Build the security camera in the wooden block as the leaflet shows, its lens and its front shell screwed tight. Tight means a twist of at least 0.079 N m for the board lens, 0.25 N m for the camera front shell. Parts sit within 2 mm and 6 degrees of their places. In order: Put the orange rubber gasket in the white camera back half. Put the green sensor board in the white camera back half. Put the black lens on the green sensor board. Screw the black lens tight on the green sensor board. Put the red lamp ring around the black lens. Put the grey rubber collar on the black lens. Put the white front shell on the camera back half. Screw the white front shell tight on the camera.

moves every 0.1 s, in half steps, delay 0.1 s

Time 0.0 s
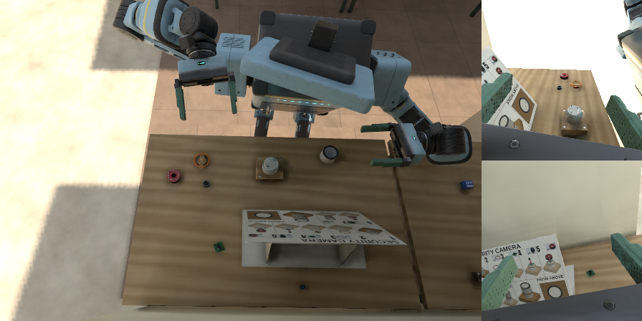C565 R484643343514534407401510489110e420657436 L591676343401511499501520598110e684730373

hold
B500499500
B499497501
B498494502
B496491503
B495487504
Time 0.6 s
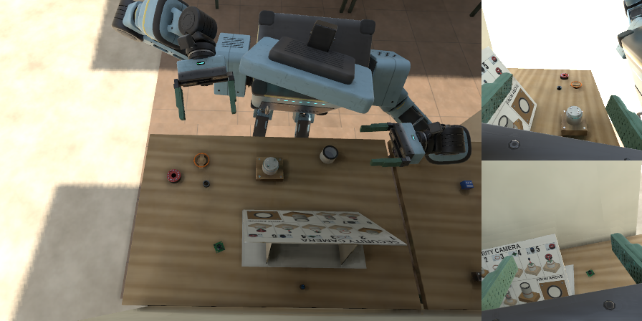C565 R482643343514534407401510489110e418657437 L590676344401511498501520598110e682730375

B494484505
B493482505
B493479506
B492477507
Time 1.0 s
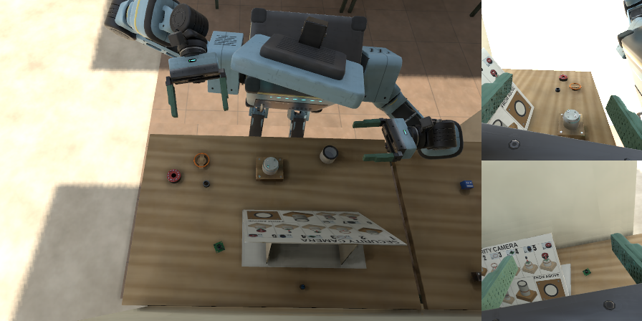C565 R477643346515534407401510487110e411657438 L584676348401511497499520598110e676730380

B491474508
B489472508
B489470509
B488468510
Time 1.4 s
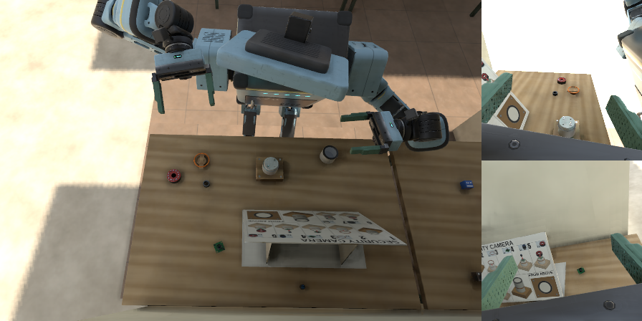C565 R468643349517534407402510485110e399657440 L575676354401511494497520598110e665730389

B488466510
B487464511
B487463511
B486462511
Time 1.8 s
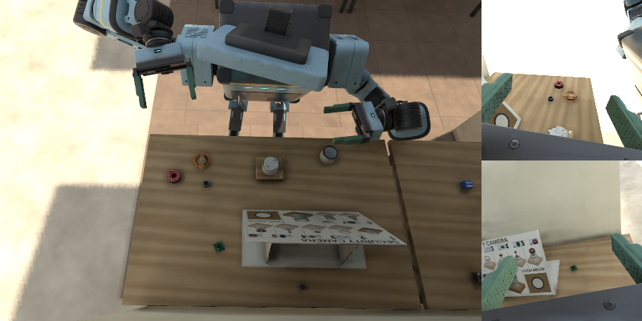C565 R456643353520534408402510482110e384657441 L563676361401511491494520598110e652730399

B486461511
B486461512
B486461512
B486461512
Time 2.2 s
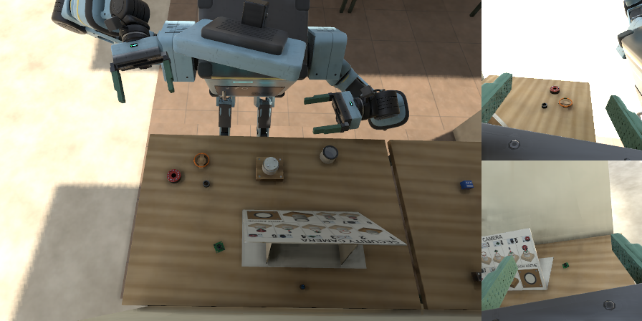C565 R442643357524534409403510478110e368657442 L549676369401511488490520597110e637730410

B486460512
B486461512
B486462512
B486463511
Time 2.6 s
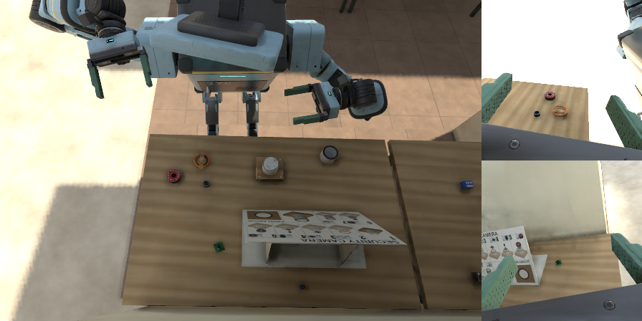C565 R429643360527534410404510475110e351657443 L535676376402511484487520597110e621730420

B487463511
B488465510
B488467510
B488469509
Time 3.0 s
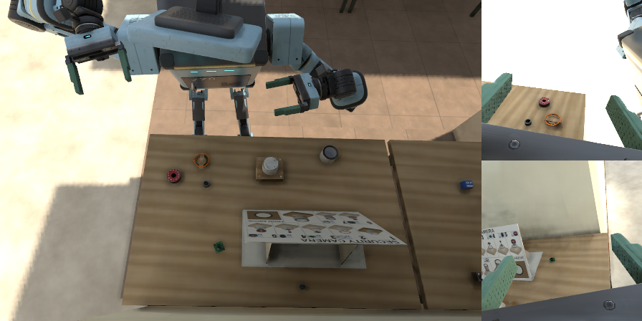C565 R416643363530534411405510472110e336657443 L522676382402511481484520597110e607730429

B489470509
B490472508
B491475508
B492478507
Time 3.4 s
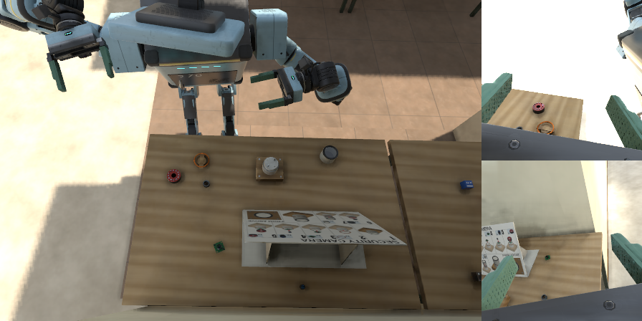C565 R406643365532533411405510469110e324657443 L511676387403511478481520596110e595730436

B493481506
B494483505
B495486504
B496489503
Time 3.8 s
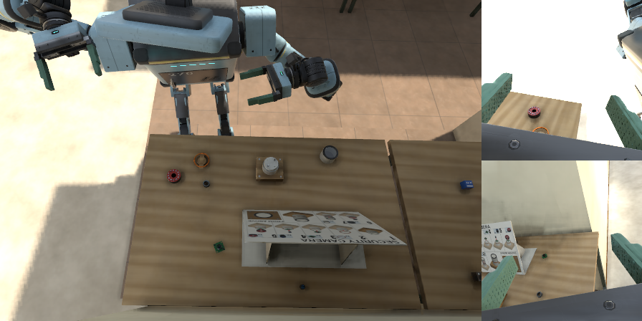C565 R399643366534533412406510468110e317657443 L504676390403511477479520596110e588730440

B497492502
B498495502
hold
hold
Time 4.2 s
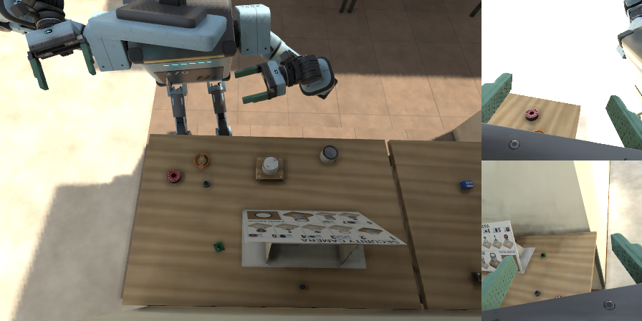C565 R397643366534533412406510467110e314657442 L502676391404511476479520596110e585730441

hold
L488518486505492497500
L475536470511484492495
L465550460515478490500
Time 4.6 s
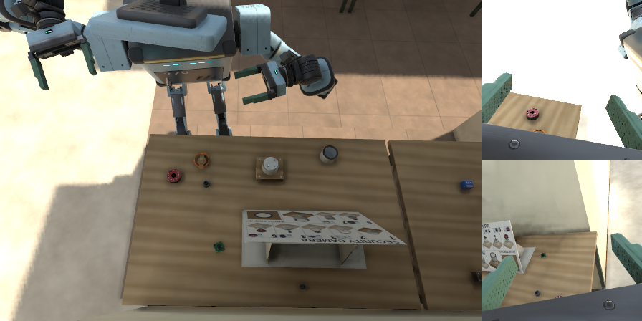C565 R397643366534534412406510467110e314657442 L500679388405514473475518595110e587728442

L462558455517472489496
L462560455518472488500
L462558455518472488497
L461560453518470488500
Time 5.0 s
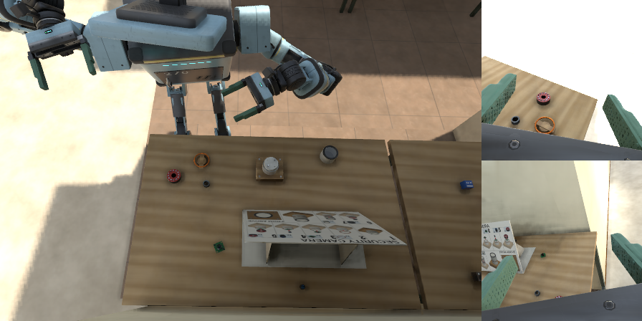C565 R397643366534534412406510467110e314657442 L492691379413526458458508591099e588723438

L461560453518470488497
L465560455518472488500
L465560460517472486497
L469560467517470486500
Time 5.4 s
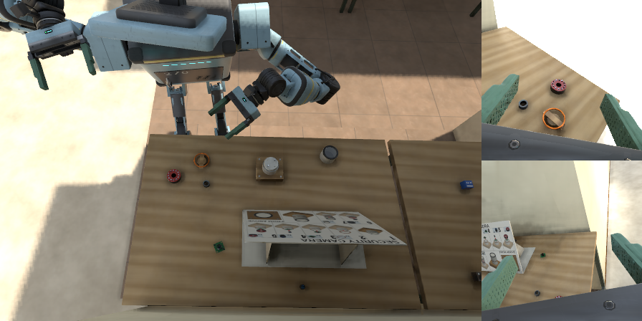C565 R397643366534534412406510467110e314657442 L484705369426540446441501581093e581725425

L470560473518470488497
L473560483518472488500
L475560488518472488500
L476560490518472488500
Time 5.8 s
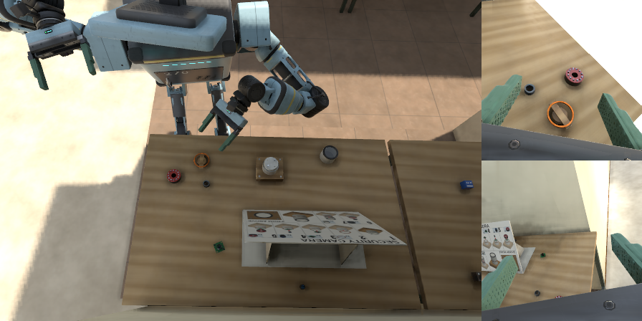C565 R397643366534534412406510467110e314657442 L477718364443554438425497566090e569730414

L477560492518472488494
L483550493518472488500
L486544496518472488500
L482554496517472486500e447504465
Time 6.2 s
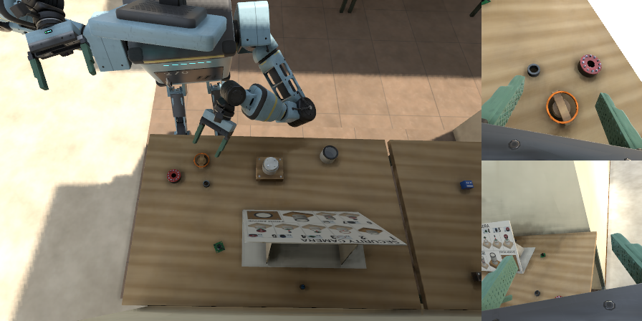C565 R397643366534534412406510467110e314657442 L473730362462567437413496548084e557734405

L475568495517476486500e455494467
L479562495515480490500e471484472
L487544498511484494500e481482478
L494520501505490497500e491488487
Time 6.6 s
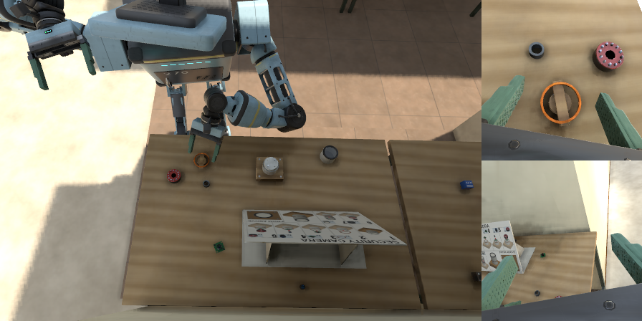C565 R397644366534534412406510467110e314657442 L469743361479577440405500532084e550731399

L498506501
hold
hold
L498514501502502499491e506492499
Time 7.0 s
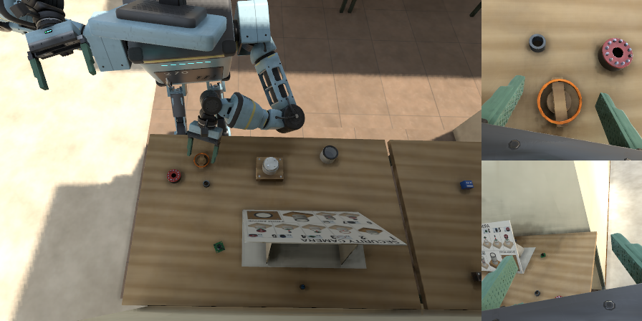C565 R397643366534534412406510467110e314657442 L468744361482578440404500529084e549731398

L495528503502502499488e510486497
L496530502e510494501
L498526501
L500516500
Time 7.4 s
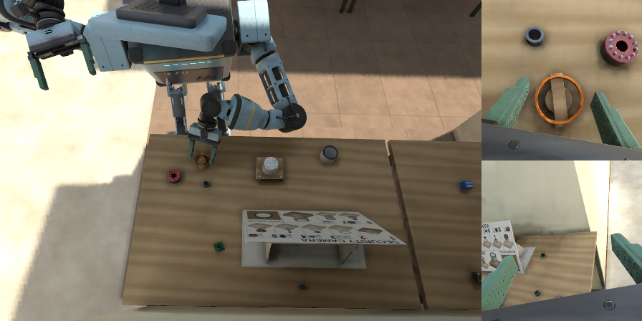C565 R397643366534534412406510467110e314657442 L468749362482579441405500530072e551730399

hold
hold
L500500500500500500484
hold
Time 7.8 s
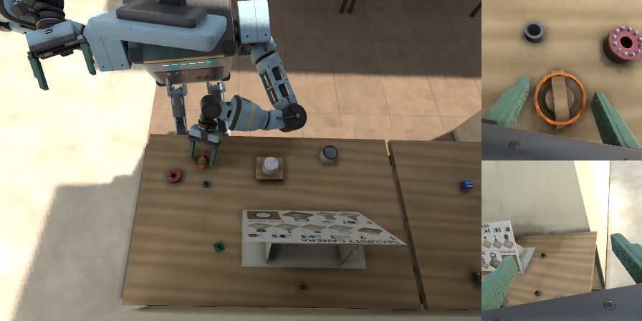C565 R397643366534534412406510467110e314657442 L468751362481579441405500530071e551730399

hold
hold
L502496499
L511472499500498500497
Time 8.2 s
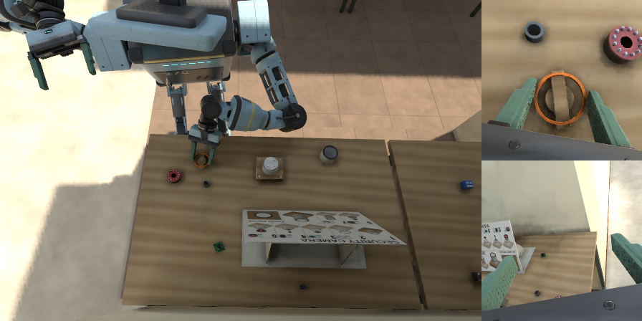C565 R397643366534534412406510467110e314657442 L468751362481579441405500530059e551730399

L523444497500494500500
L545430494500492500500e526456493
L563430491500490500500e549432499
L583444489500486500500e566438517
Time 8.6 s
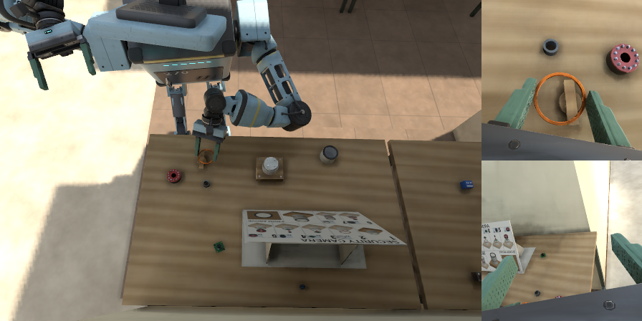C565 R397643366534534412406510467110e314657442 L477737360485579440403500525059e557720398

L595462487500484500500e570460537
L602472486500484500500e573474551
L602474486500486500500
L602476486500486500500
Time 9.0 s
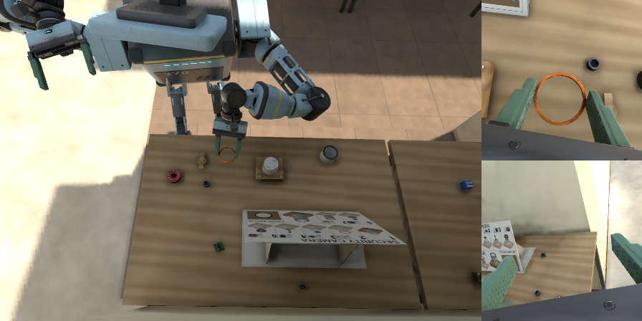C565 R397643366534533412406510467110e314657442 L498730358491578439401500513059e573713408

L603476488502486499500
L602476486500486500500
L602480486499484498500
L594504488499484498500
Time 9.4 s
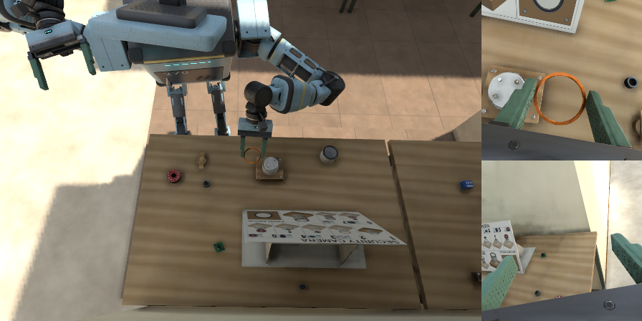C565 R397643366535533412406510467110e314657442 L521725355498579438400500502059e585709422

L580528489500486500500
L555542493500490500500
L528540496500494500500
L509526500
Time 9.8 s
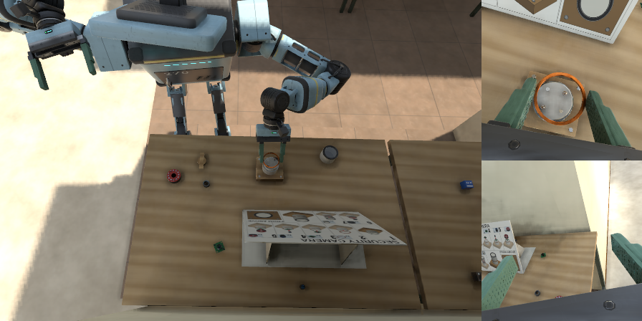C565 R397643366534534412406510467110e314657442 L533732354503579438400500495059e590710433

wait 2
L500500500
hold
L500504500
L499508503
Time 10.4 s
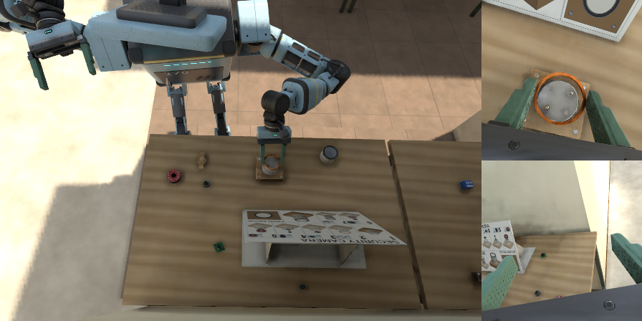C565 R397643366534534412406510467110e314657442 L533733354503579438400500495059e590711433

L499510503
L500508500
L500508500
L500510500
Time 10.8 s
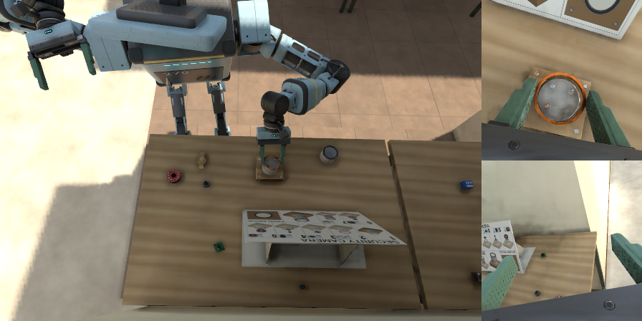C565 R397643366534534412406510467110e314657442 L533735354503579438400500495059e590711434

L500510500
L500510500
L500510500
L500510500
